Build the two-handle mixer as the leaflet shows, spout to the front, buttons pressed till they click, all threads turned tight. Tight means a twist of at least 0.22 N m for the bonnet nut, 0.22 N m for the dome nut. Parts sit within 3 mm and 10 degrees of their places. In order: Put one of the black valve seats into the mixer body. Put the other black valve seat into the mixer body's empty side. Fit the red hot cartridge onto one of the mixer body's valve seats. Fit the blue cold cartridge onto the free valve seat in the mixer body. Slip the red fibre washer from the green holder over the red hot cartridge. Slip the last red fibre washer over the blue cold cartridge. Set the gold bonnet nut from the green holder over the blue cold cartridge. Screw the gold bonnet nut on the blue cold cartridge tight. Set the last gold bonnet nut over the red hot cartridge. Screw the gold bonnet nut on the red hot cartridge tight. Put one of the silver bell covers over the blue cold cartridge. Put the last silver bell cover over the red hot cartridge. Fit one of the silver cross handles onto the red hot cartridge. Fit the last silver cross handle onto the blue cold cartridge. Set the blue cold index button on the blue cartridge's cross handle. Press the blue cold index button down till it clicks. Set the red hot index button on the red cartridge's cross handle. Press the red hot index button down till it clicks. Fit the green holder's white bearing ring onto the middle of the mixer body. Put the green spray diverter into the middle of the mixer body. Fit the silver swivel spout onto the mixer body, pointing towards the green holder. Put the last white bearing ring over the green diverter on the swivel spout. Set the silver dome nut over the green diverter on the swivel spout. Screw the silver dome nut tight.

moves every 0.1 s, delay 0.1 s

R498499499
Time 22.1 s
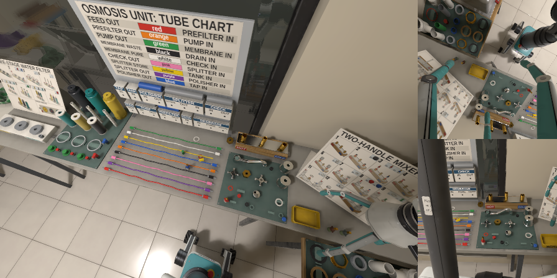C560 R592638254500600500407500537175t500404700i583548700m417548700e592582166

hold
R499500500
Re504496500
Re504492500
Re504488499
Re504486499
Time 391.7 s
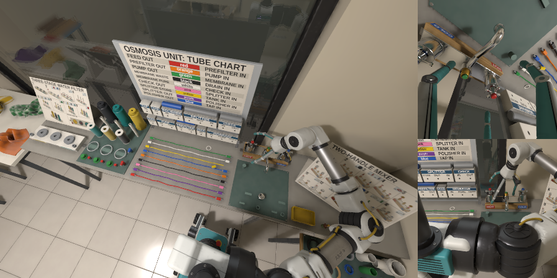C560 R574714356477592531404473509175t500404700i583548700m417548700e630669257

R488496494t500503500i498499500m502499500
R476494489t500508500i493496500m507496500
R459495478501499500500t500512500i490494500m510494500
R448498470t500511500i491495499m509495499
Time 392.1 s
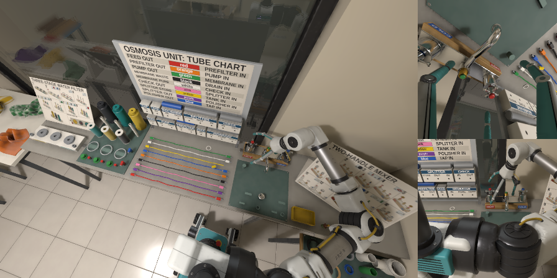C560 R570714354476592531404472509168t500410700i578545700m422545700e630668257

R441501464t500511500i491495499m508495499
R438503463500499500500t500511500i491495500m509495500
R436506465500499501500t500511500i490494500m510494500
R434508469t500511500i490494500m510494500
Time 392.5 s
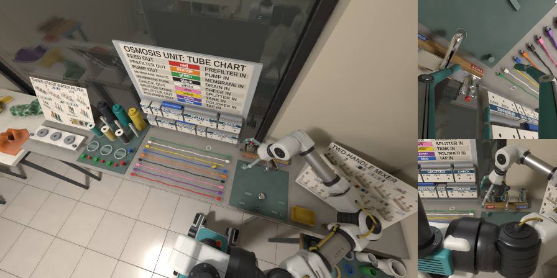C560 R551714343477592532404473508139t500425700i566538700m434538700e628669261

R432510477501499501500t500511500i490494500m510494500
R430511486501498501500t500511500i490494500m510494500
R430513500t500511500i490494500m510494500e466506544
R432514512t500511500i490494500m510494500
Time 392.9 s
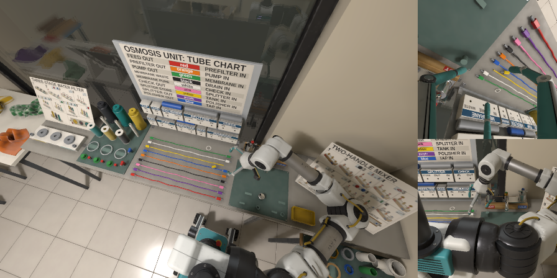C560 R530718337475591533404472506110t500440700i553531700m446531700e620672273

R437515527501499500500t500511500i490494500m510494500
R443516537t500512500i490494500m510494500
R450517546502499501500t500512492i490494495m510494496
R456518552t500511484i489494486m511494486
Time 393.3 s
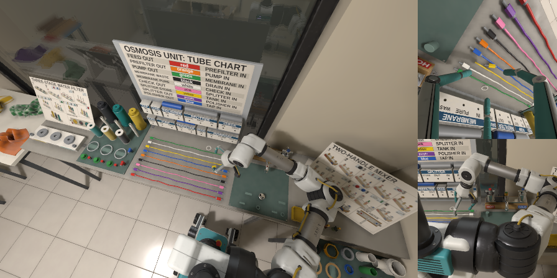C560 R508724348475591533404472505076t500457698i539522699m461522699e606674288

R460519556502499501500t500506497i492496500m508496500
R463520557t500514496i483490497m517490497
R466524553t500501497i499499496m501499495
R469527546502499500500t500509493i488493491m512493491
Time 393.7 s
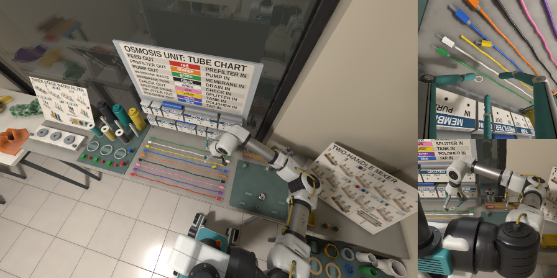C560 R498729364474591533404471504046t500470690i525514694m475514694e591677297

R477527531t500515492i482490489m519489489
R486524518t500495498i506504496m494504496e484510505
R493516507t500496500i505503500m495503500e495506501
R497508501t500485501i518510500m482511500
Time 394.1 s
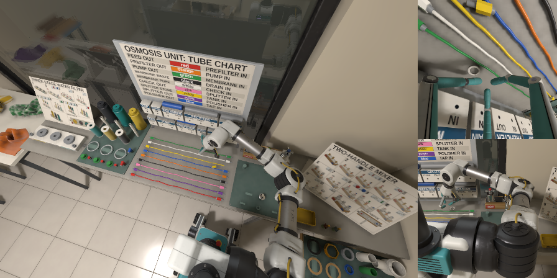C560 R491738374473590534404471503035t500473683i519511683m481511684e584680300

hold
Ri506504499
hold
Rm499500500
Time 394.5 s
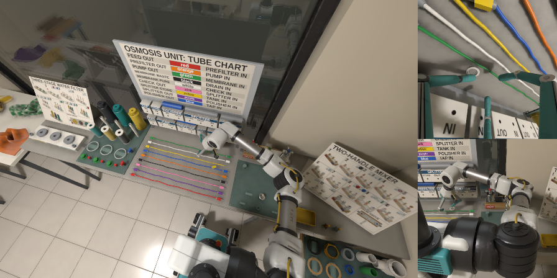C560 R491739374473590534404471503060t500464683i531518684m469518683e584680300

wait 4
R499500499
hold
hold
R499500500
R499502500
R499504500
R499506500
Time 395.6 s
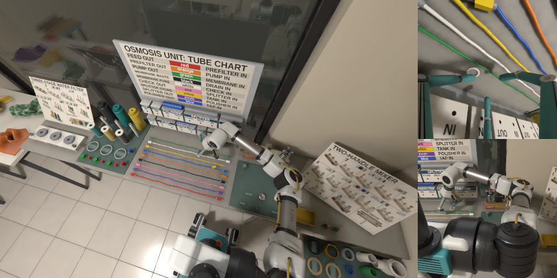C560 R491740374473590534404471503060t500464683i531518684m469518683e584681299

R499506500500499500500
R499506500
R499505500
R499504500
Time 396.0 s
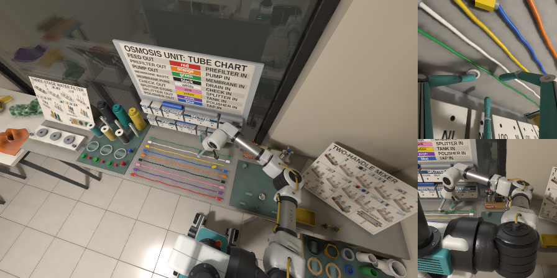C560 R491742374473590534404470502060t500464683i531518684m469518683e584682299

R499503499
R498503499
R498503499
R499503499
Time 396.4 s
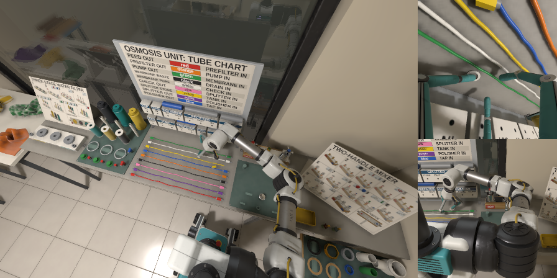C560 R491743374473590534404470502060t500464683i531518684m469518683e584683299

R499503500
hold
R499502499
hold
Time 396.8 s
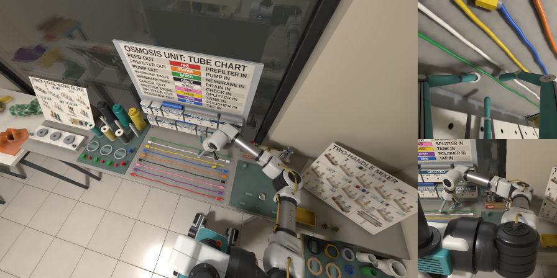C560 R491744374473590534405470502060t500464683i531518684m469518683e584683299

hold
hold
R498499493
R496499487
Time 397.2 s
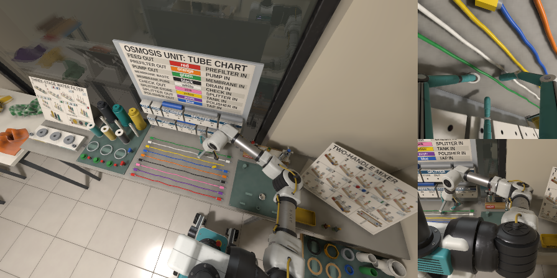C560 R491745373473590534404470502060t500464683i531518684m469518683e584683299

R495499481
R495498478
R495498478
R495498478
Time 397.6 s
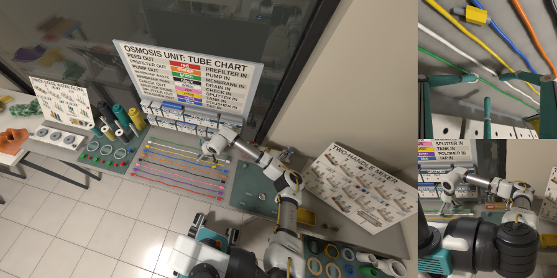C560 R489744367473590534405470502060t500464683i531518684m469518683e586684298

R495499478
R494499477
R494499477
R495499478
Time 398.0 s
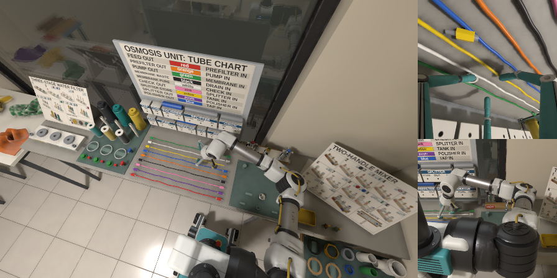C560 R488744360473590534405470502060t500464683i531518684m469518683e587684297

R495499479
R496499482
R497499487
hold
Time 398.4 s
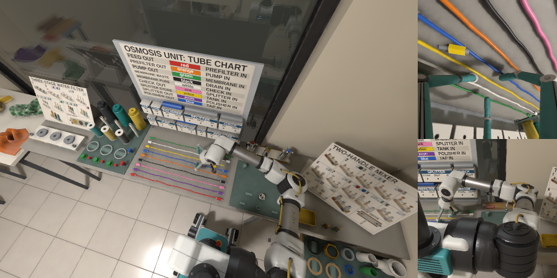C560 R487744355473590534404470502060t500464683i531518684m469518683e589685296

hold
hold
R498499499
hold
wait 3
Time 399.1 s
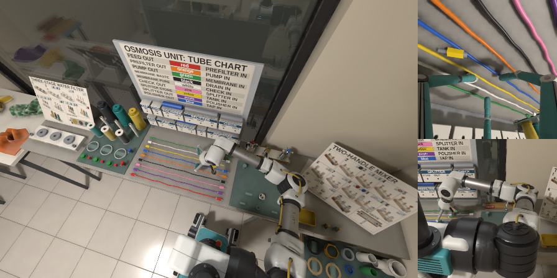C560 R487744354473590534404470502060t500464683i531518684m469518683e588685296

R499494500500501500500t500503493i498498493m502499493
R499489500499501499500t500505487i496497487m504498487
R500488500497502498500t500505487i496498487m504498487
R501491500495503497500t500504491i497498491m503498491
R504495502492504495500t500500499i501500500m500500499
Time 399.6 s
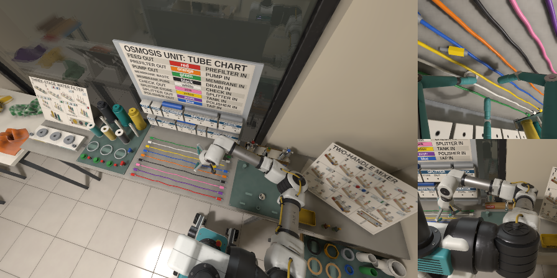C560 R487742354475591532404472505048t500470669i526515669m474515669e587683297

R506498503489506493500t500505497i494496497m506496497
R508500504486508491500t500501499i499500498m501499499
R510501504484509490500t500505497i494497497m505497497
R511503504484509489500t500500501i501501500m499501500
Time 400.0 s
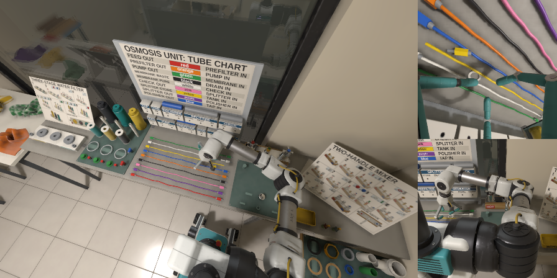C560 R491742354485597520403481516041t500473667i523513667m477513667e581680301

R512504504484509489500
R510504504486508490500t500499501
R507505503488507492500
R503507502492505494500
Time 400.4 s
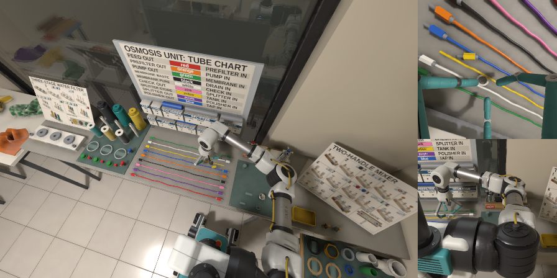C560 R495743355495600506403494525041t500473668i523514667m477513667e573677304

R502508501495503496500
R500506500
hold
hold
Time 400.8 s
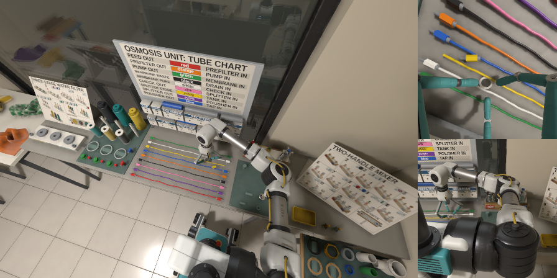C560 R496746355500600500404500529041t500473668i523514667m476514667e570677305

hold
R500508499
R501516500
R502519500
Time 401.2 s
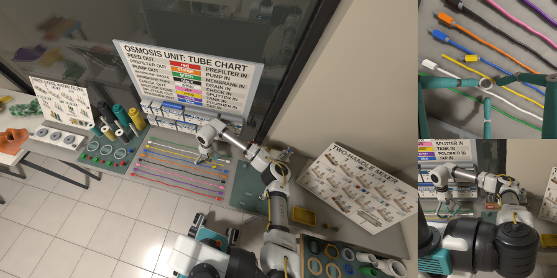C560 R496748355500600500404500529041t500473668i523514667m476514667e570678305

R501516500
R500510499
R499505499
hold
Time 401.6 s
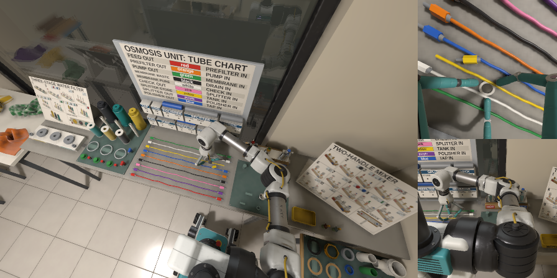C560 R497752355500600500404500529041t500473667i523514667m476514667e570680305

hold
Rt500499501
Rt500502501i498499500m502499500
R499502500t500504501i496497500m504498500
hold
Rt500504500i496498500m504498500
Rt500504501i496498500m504498500
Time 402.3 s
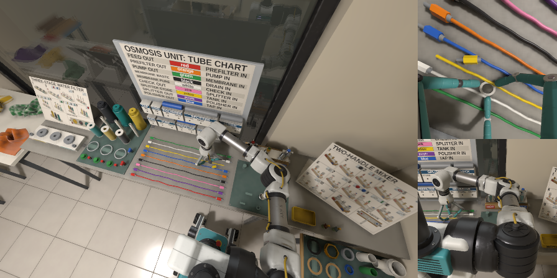C560 R497752355500600500404500529033t500477667i520511667m480512667e570680305

Rt500504501i496498500m504498500
R498501499t500500501i500500501m499500500
Rt500502499i495497498m504497498
R498502499i495497497m505497497
R498504499t500503498i494497497
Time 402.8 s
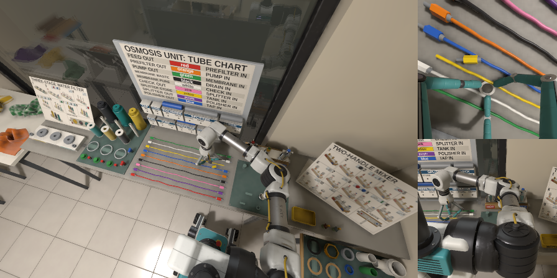C560 R497752355500600500404500529027t500480666i517509667m482510666e570680305

R499507499t500503499i495498498
R499509499
R499511499
R499511499
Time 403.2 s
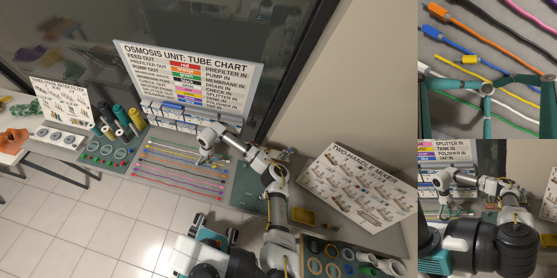C560 R497753356500600500404500529027t500481665i517510666m482510665e570681305

hold
R499507499
R499504499
R499500499
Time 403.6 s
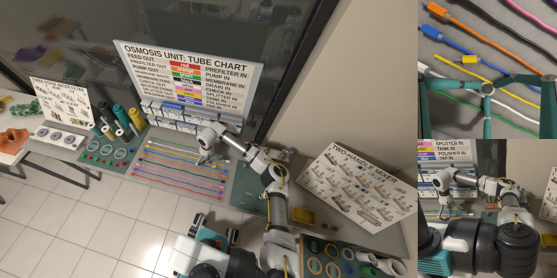C560 R497753356500600500404500529027t500481665i517510666m482510665e570681305

R499497499
R499493499
R499491499
R499492499
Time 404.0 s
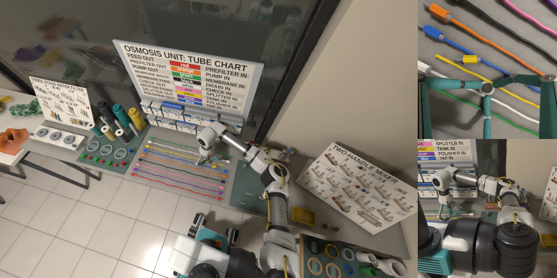C560 R497751355500600500404500529026t500481666i517509667m482510666e570680305

R499494499t500503498i495497497m506497498
Rt500504498i494497497m507497498
Ri493496497m507496497
Rt500505497i492496496m508496496
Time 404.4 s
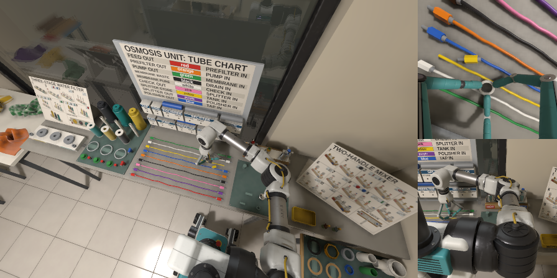C560 R497750355500600500404500529026t500481666i517509667m482509667e571679305

Rt500506497i491495496m509496496
R500493499i491495495m510495495
R501483499t500507497i490495495m511495495
R510471496t500508496i489494494m511494494
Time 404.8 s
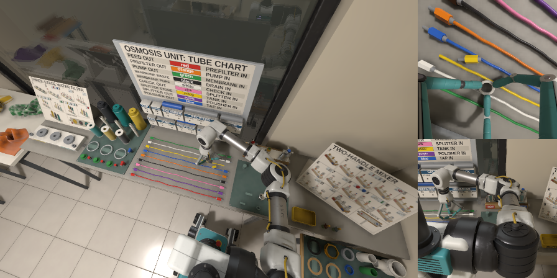C560 R497748355500600500404500529026t500481666i517509667m482509667e571678305

R524463490
R539460483t500509495i487493493m513493493
R549462478
R555466476
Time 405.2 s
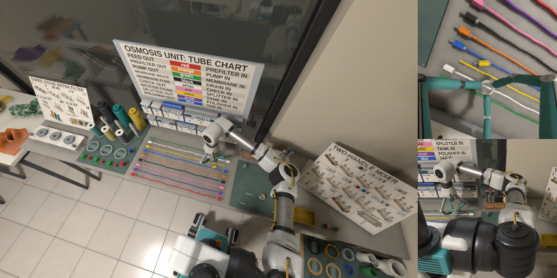C560 R508737351500600500404499529026t500481666i517509667m482509667e582673302

R559470477
R561474481
R563476486
R564478492
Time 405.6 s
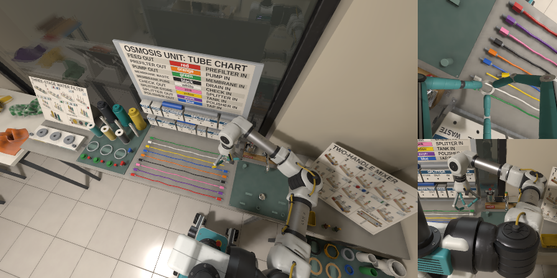C560 R530727344499600500404499529026t500482666i517509667m482509667e599669293

R566480499
R566482506
R566484512
R565486518
